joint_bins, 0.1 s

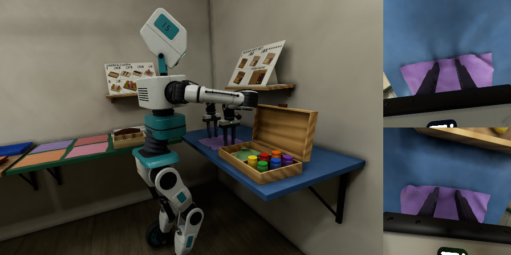R joints 77 42 -95 110 -103 78 -12, 410 -152 814, 0 4 -100, -99 15 0, 43. L joints 99 19 -122 96 -82 58 -27, 443 68 815, -1 -5 -100, 99 -15 0, 43. Torso joints 354. Base. Camera -398 -1081 1234, 49 84 -23, 85 -51 -8

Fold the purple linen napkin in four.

128 128 128 128 128 128 128 85 127 128 128 128 127 127 128 86 128 128 128 128
